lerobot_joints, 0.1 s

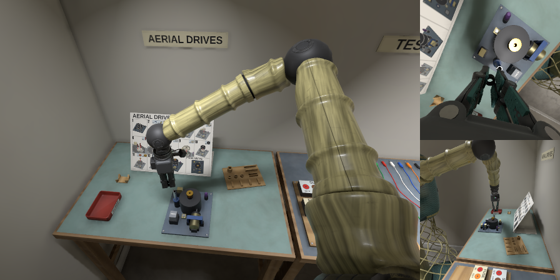R joints 110 37 51 111 -83 -59 -5, 680 -140 977, 0 0 -100, -95 30 0, 16. Torso joints 774. Base. Head -28 39. Camera 126 -41 1633, 69 -36 -63, -46 -89 0
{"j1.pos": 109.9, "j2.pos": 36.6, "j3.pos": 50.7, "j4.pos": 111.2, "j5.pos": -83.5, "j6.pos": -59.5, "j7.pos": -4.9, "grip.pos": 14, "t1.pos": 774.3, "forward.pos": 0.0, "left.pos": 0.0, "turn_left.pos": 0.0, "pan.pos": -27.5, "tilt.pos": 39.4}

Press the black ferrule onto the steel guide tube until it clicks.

{"j1.pos": 110.7, "j2.pos": 37.5, "j3.pos": 50.2, "j4.pos": 113.1, "j5.pos": -83.6, "j6.pos": -59.7, "j7.pos": -4.3, "grip.pos": 7, "t1.pos": 773.2, "forward.pos": 0.1, "left.pos": 0.0, "turn_left.pos": 0.0, "pan.pos": -27.5, "tilt.pos": 39.4}
